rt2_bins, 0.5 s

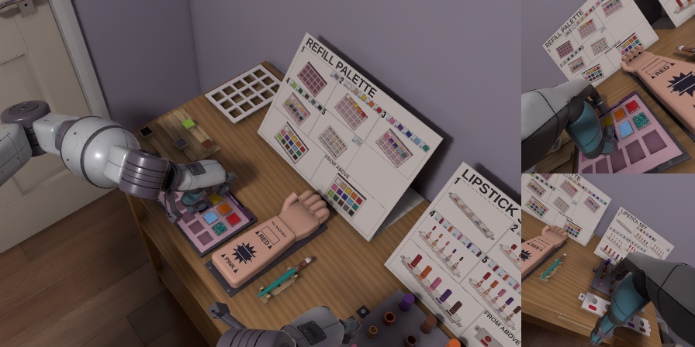R 626 -298 181, 0 0 -100, 100 0 0, 119, tips 21 -14 152, 30 130 154, 6 130 155. L 687 148 36, 9 7 -99, -99 -7 -10, 17, tips 24 -32 133, 25 -85 135, 9 -54 91. Camera 402 -493 1083, 33 49 -81, 83 -55 0

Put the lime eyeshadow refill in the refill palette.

0 128 128 128 128 128 128 0 128 128 128 128 128 128 128 128 128 153 214 131 122 136 128 220 128 128 128 128 129 128 128 128 129
